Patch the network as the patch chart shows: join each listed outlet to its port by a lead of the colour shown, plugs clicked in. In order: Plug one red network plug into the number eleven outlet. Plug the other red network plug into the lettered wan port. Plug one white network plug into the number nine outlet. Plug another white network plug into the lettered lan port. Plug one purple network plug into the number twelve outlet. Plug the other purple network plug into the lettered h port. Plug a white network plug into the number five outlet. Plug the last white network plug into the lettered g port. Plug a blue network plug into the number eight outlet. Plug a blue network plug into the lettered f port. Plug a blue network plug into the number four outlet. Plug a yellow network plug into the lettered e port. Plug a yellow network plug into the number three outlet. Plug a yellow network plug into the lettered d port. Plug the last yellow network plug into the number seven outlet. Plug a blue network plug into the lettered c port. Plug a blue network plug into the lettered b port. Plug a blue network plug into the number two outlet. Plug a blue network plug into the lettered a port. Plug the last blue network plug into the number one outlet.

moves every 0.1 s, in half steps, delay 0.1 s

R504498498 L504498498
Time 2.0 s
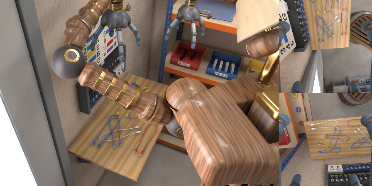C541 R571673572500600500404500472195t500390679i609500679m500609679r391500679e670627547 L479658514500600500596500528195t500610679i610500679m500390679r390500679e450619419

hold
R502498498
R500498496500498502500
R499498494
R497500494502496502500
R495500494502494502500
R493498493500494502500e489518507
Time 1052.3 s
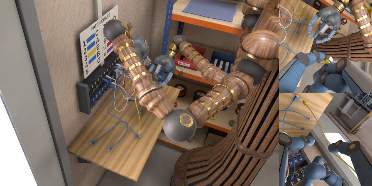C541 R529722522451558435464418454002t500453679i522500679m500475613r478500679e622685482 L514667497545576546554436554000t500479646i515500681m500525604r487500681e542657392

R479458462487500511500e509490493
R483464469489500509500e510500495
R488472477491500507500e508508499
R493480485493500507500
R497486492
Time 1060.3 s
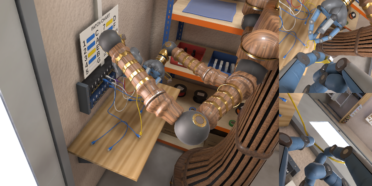C541 R511714503446544429473410465002t500453679i510500678m500475613r490499678e625683481 L506675482539582543555442561000t500479646i515500681m500525605r487500681e551649383

L492524479493496507500
L494516482494498505500
L497510490496500504500
L500504496
hold
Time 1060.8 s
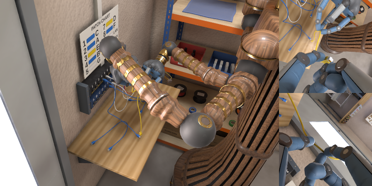C541 R511714502446544429473410465002t500453679i510500678m500475613r490499678e625683481 L503682475533586538557449565000t500479645i515500681m500524605r487500681e554648381

L504498502
hold
hold
hold
hold
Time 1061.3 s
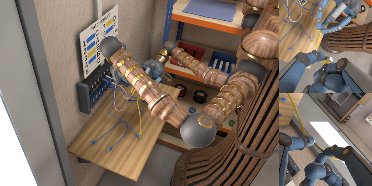C541 R511714503446544429473410465002t500453679i510500678m500475613r491499678e625683481 L503683475533587538557450565000t500479646i515500681m500525604r487500681e554648381

Lt500495496i508500501r492500501
hold
Lt500495493
Li505500501r495500501
Lt500495492i501500499r498500499
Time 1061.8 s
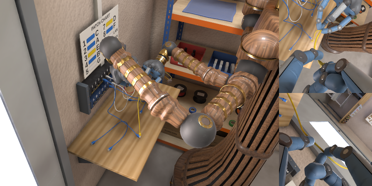C541 R511714503446544429473410465002t500453679i510500678m500475613r491499678e625683481 L503683475533587538557450565000t500479647i520500681m500524605r482500681e554648381

Li500500498r498500499
Lt500495494i499500498r498500498
Lr499500498
Lt500495495i500500499
Lt500495495
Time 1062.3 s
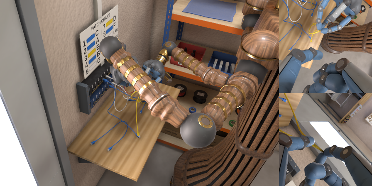C541 R511714503446544429473410465002t500453679i509500678m500475613r491499678e625683481 L503683475533587538557450565000t500479646i522500680m500524604r478500680e554648381

Lt500495496
Lt500495496
Lt500495496
hold
Lt500495492
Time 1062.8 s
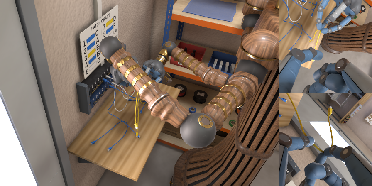C541 R511714503446544429473410465002t500453679i509500678m500475613r491499678e625683481 L503683475533587538557450565000t500479649i522500679m500524605r478500679e554648381

hold
Lt500495492
Lt500495493
Lt500495494
hold
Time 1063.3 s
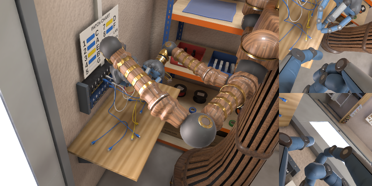C541 R511714503446544429473410465002t500453679i508500677m500475613r492499678e625683481 L503683475533587538557450565000t500479647i522500679m500524605r478500679e554648381

Lt500495495
Lt500495495
Lt500495496
Lt500495495
Lt500495492
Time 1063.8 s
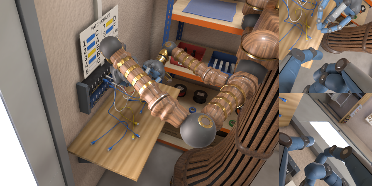C541 R511714503446544429473410465002t500453679i508500677m500475613r492499678e625683481 L503683475533587538557450565000t500479649i522500679m500524605r478500679e554648381

hold
L504500502500496500500t500495492
L502502500500492500500
L498506496498486500500
L496512496496478500500
L493516495496472502500t500495495
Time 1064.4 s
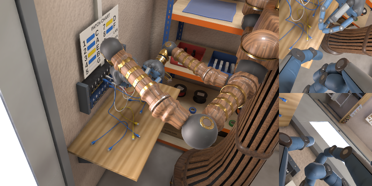C541 R511714503446544429473410465002t500453679i508500677m500475613r492499678e625683481 L502684474530587539553450569000t500479647i522500679m500524605r478500679e555649380

L491518493496466502500t500495495
L489520491496462500500t500495496
L491522493496462500500
L489522491496462502500t500495495
L489520493496464502500t500495492
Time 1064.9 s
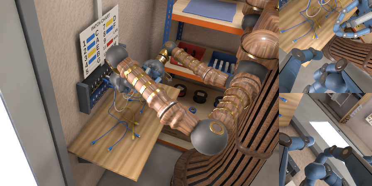C541 R511714503446544429473410465002t500453679i508500677m500475613r492499678e625683481 L498690472517589543528454584000t500479649i522500679m500524605r478500679e562649374

L489520493494464503500
L491520493494462503500t500495492
L491520493496462502500
L491520493496464502500
L491520493496464500500e515484493
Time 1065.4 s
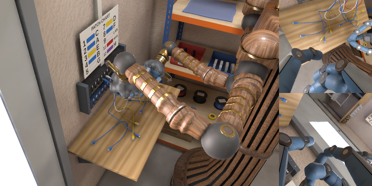C541 R511714503446544429473410465002t500453679i508500677m500475613r492499678e625683481 L494696470500591542496458591000t500479647i522500679m500524605r478500679e569647370

L491522493494462501500t500495495e512484495
L493522495494462501500t500495495e512484495
L496522496496464498500t500495496
L500522498494464497500
L502524498493464495500t500495495
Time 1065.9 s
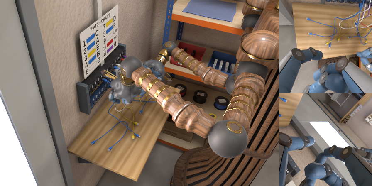C541 R511714503446544429473410465002t500453679i508500677m500475613r492499678e625683481 L490703468488593536467462586000t500479649i522500679m500525604r478500679e572642369

L502524498493464495500t500495492
L502524498493464495500
L502524498493464495500t500495492
L502524498493464495500
L502524498493464495500
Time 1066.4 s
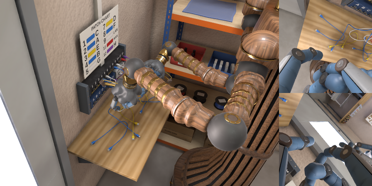C541 R511714503445544429473410465002t500453679i508500677m500475613r492499678e625683481 L490711466482595524434470569000t500479647i522500679m500524605r478500679e570636371

L502524498493464495500
L502524498493464495500t500495495
L500524500493464495500t500495495
L500524498495464494500t500495496
L500522498495464494500
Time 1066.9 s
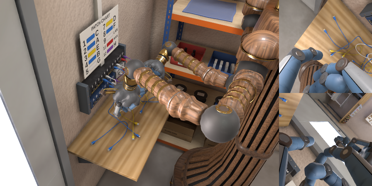C541 R511714503445544429473410465002t500453679i508500677m500475613r492499678e625683481 L489718464482598512413478543000t500479648i522500679m500525604r478500679e565633375

L502522498497464490500t500495495
L502520498501466488500t500495492
L504518498505468486500
L504516498507470483500t500495492
L502516498508470481500t500495493
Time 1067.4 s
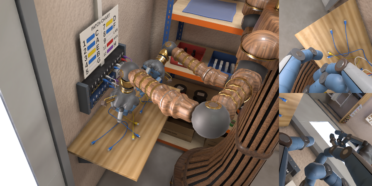C541 R511714503445544429473410465002t500453679i508500677m500475613r492499678e625683481 L489725463489599507401488511000t500479647i522500679m500524605r478500679e559634378

L502516496510470481500
L502516496510470481500t500495494
L504514496510470481500t500495495
L504514498510472481500t500495495
L504516496510470481500t500495496e500540496
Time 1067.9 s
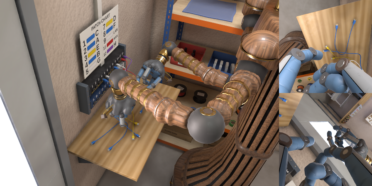C541 R511714503446544429473410465002t500453679i508500677m500475613r492499678e625683481 L489730462504599515402507482000t500479647i522500679m500525604r478500679e558640378

L502516496510470481500
L502516496512470481500
L504516496510470481500t500495492
L504518496510470481500
L504516496511470483500t500495492
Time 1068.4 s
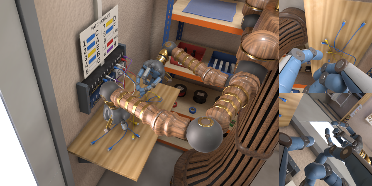C541 R511714503446544429473410465002t500453679i508500677m500475613r492499678e625683481 L489734461515595528413526459000t500479649i522500679m500524605r478500679e559649377

L504516496511470483500
L504516496510470481500
L504516496512470481500t500495494
L504516496512472481500t500495495
L504516496510470481500t500495495
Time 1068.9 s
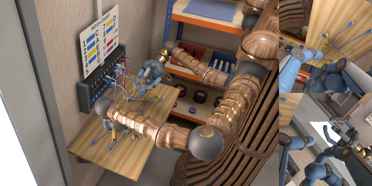C541 R511714503446544429473410465002t500453679i508500677m500475613r492499678e625683481 L490739460522588543435546440000t500479647i522500679m500524605r478500679e561658375

L506516495510470481500t500495496
L506516495511470483500
L504516498511472483500
L504512498509476485500t500495492
L504510498507482489500
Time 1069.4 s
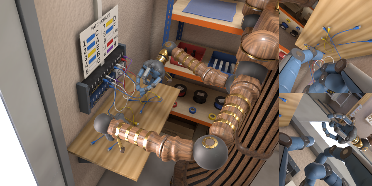C541 R511714503446544429473410465002t500453679i508500677m500475613r492499678e625683481 L490744459523578558463562431000t500479649i522500679m500524605r478500679e566666373

L504506498505488492500t500495492
L504502500502494496500t500495493
hold
Lt500495494
L502498502500500500500t500495495
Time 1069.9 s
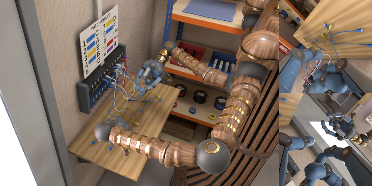C541 R511714503446544429473410465002t500453679i508500677m500475613r492499678e625683481 L490746459521573565478568430000t500479647i522500679m500524605r478500679e568669372

Rt500503500i502500501r498501501 Lt500495495
Rt500508504i508500501r492501501 Lt500495496
Rt500513502
Rt500520496i508500501r492500501
Rt500525491i508500501r492500501 Lt500495492
Rt500525490i507500501r493500501
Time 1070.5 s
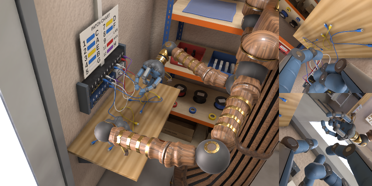C541 R511714503446544429473410465000t500466681i515500678m500475613r484500678e625683481 L490747459521573565478568430000t500479649i522500679m500524605r478500679e568669372

Rt500521490r495500500 Lt500495492
Rt500520490 Lt500495493
Rt500518489
Rt500517490 Lt500495494
Rt500517489 Lt500495495
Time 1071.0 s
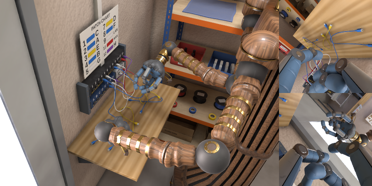C541 R511714503446544429473410465000t500502664i522500679m500475613r478500679e625683481 L490747459521573565478568430000t500479647i522500679m500524605r478500679e568669372

Rt500517484 Lt500495495
Rt500514485 Lt500495496
Rt500510488
Rt500508489e504516504
Re509542511 Lt500495492
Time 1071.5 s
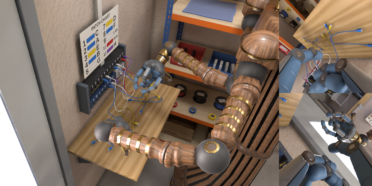C541 R511714503446544429473410465000t500519651i522500679m500477612r478500679e625683481 L490747459521573565478568430000t500479649i522500679m500524605r478500679e568669372

Rt500507491e512560517 L504498502
Rt500507493e512564521 Lt500495492
Rm500498502e510562523 Lt500495493
Re510560525
Rt500507490e508560527 Lt500495494
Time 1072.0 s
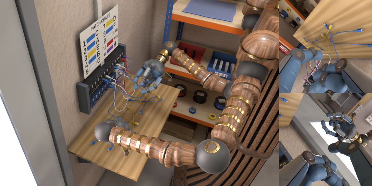C541 R511714503446544429473410465000t500519651i522500679m500477612r478500679e627698486 L490747459521573565478568430000t500479647i522500679m500524605r478500679e568669372

R502498502498500502500e507558530 Lt500495495
Rt500507490e507558534 Lt500495495
R504498502e507556536 Lt500495496
R504498502e505554538
Rt500507492e503552538
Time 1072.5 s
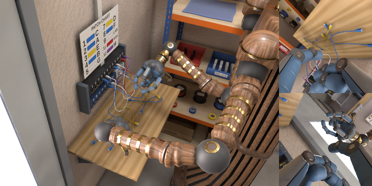C541 R511714503445544429473410465000t500519648i522500679m500477611r478500679e630714494 L490746459521573565478568430000t500479649i522500679m500524605r478500679e568669372

Re502550540 Lt500495492
Rt500507493e502548542
Rt500507493e500546544 Lt500495492
Rt500507493e500544546 Lt500495493
Re500542546
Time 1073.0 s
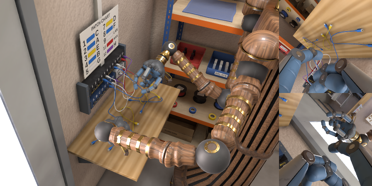C541 R511714503445544429473410465000t500519651i522500679m500476611r478500679e631728506 L490747459521573565478568430000t500479647i522500679m500524605r478500679e568669372

Rt500507490e498538546 Lt500495494
Re496538547 Lt500495495
Rt500507490e496534549 Lt500495495
Re496532549 Lt500495496
Re496530549
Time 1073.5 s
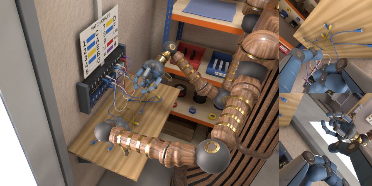C541 R511714503445544429473410465000t500519648i522500679m500477611r478500679e631739519 L490747459521573565478568430000t500479649i522500679m500525604r478500679e568669372

Rt500507492e494528547
Rt500507493e494524545 Lt500495492
Re494522545
Rt500507493e494520543 Lt500495492
Rt500507493e494516541 Lt500495493
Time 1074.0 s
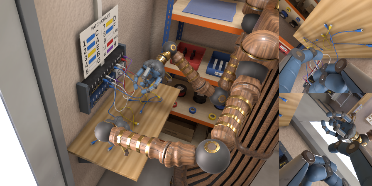C541 R511714503445544429473410465000t500519650i522500679m500476611r478500679e630747532 L490747459521573565478568430000t500479647i522500679m500524605r478500679e568669372

Re494514541
Rt500507490e493514539 Lt500495494
Re493512537 Lt500495495
Re493510535 Lt500495495
Rt500507491e493508533 Lt500495496
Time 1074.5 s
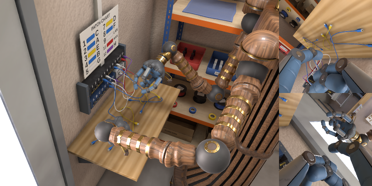C541 R511714503445544429473410465000t500519649i522500679m500477611r478500679e628751543 L490747459521573565478568430000t500479648i522500679m500524604r478500679e568669372

R504500502e493508531
Rt500507492e493508529
Rt500507493e491506529 Lt500495492
Re491504529
Rt500507493e492502527 Lt500495492
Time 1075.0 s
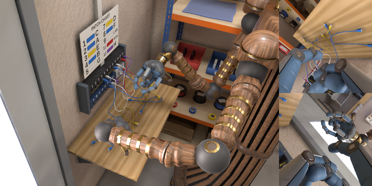C541 R511714503445544429473410465000t500519650i522500679m500476611r478500679e627754553 L490747459521573565478568430000t500479649i522500679m500524605r478500679e568669372

Rt500507493e492502525 Lt500495493
Re492502525
Rt500507490e490502525 Lt500495494
Re490502523 Lt500495495
Re492500521 Lt500495495
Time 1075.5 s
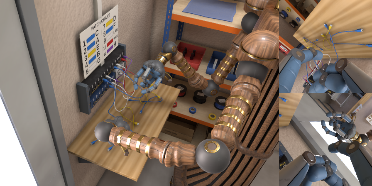C541 R511714503445544429473410465000t500519650i522500679m500477611r478500679e625755560 L490747459521573565478568430000t500479647i522500679m500524604r478500679e568669372

Rt500507491e492500521 Lt500495496
Re492500523
Rt500507492e492500523
Re492498521 Lt500495492
Rt500507493e490498521
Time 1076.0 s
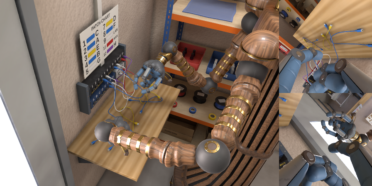C541 R511714503445544429473410465000t500519649i522500679m500477611r478500679e624756567 L490746459521573565478568430000t500479649i522500679m500524605r478500679e568669372

Rt500507493e490498523 Lt500495492
Rt500507493e490498521 Lt500495493
R506500503500502498500
R508502505499506494500t500507490 Lt500495494
R513506507499510490500 Lt500495495
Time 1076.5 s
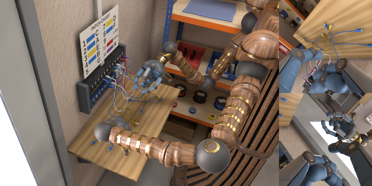C541 R511715503445544429472410466000t500519650i522500679m500477611r478500679e623756572 L490747459521573565478568430000t500479647i522500679m500524605r478500679e568669372

R519510510499514484500 Lt500495495
R523514514500520480500t500507491 Lt500495496
R525516516502524476500
R528518518502526474500t500507492
R528518518500526472500t500507493 Lt500495492
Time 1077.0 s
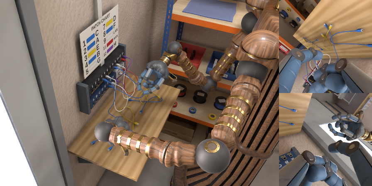C541 R516718506442553438453416472000t500519648i522500679m500477611r478500679e625757571 L490746459521573565478568430000t500479649i522500679m500524605r478500679e568669372

R528520518500526472500
R528520518502526474500t500507493 Lt500495492
R528520518502526474500t500507493 Lt500495493
R526518518502526472500
R526518518502526472500t500507490 Lt500495494
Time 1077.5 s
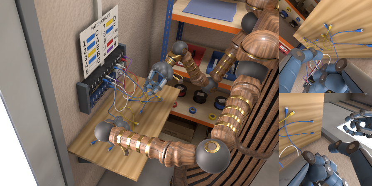C541 R523725511444568453428432488000t500519651i522500679m500477611r478500679e626757569 L490747459521573565478568430000t500479647i522500679m500524605r478500679e568669372

R525518516502526472500t500507491 Lt500495495
R527518516502526472500t500507490 Lt500495495
R528518518502526472500 Lt500495496
R519512514500520480500e478492506
R511504507499512488500t500507492e473492531
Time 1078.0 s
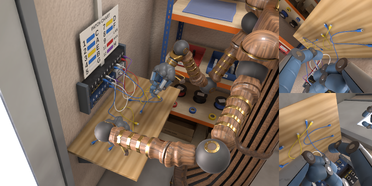C541 R530731516454582466412454508000t500520649i522500679m500477611r478500679e622755566 L490747459521573565478568430000t500479649i522500679m500524605r478500679e568669372

R509504507501508492500t500507493e472492547 Lt500495492
R508506505501506494500e472490551
R506504503499504494500t500507493e472490549 Lt500495492
R507502505497504494500t500507493e472488549 Lt500495493
R508504505499504494500e474488546
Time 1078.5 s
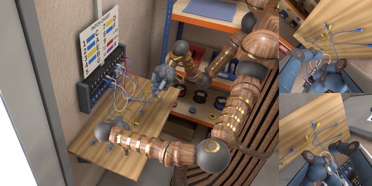C541 R532733518458586471409461516000t500519651i522500679m500476611r478500679e616753577 L490747459521573565478568430000t500479647i522500679m500524605r478500679e568669372

R508504505499506494500t500507490e477488538 Lt500495494
R508504505499506494500t500507491e481488532 Lt500495495
R511510507497510492500t500507490e487492529 Lt500495495
R513520511495520488500e496496526 Lt500495496
R513528513493528489500e511506515
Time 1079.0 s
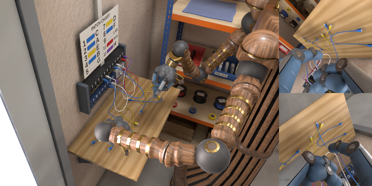C541 R533735519460588473409465521000t500520649i522500679m500477611r478500679e612751587 L490746459521573565478568430000t500479648i522500679m500524604r478500679e568669372

R511534511489532493500t500507492e532518499
R509538507488534499500t500507493e549526488 Lt500495492
R507538505488536503500
R505538506490536503500t500507493 Lt500495492
R505540506490536503500t500507493 Lt500495493
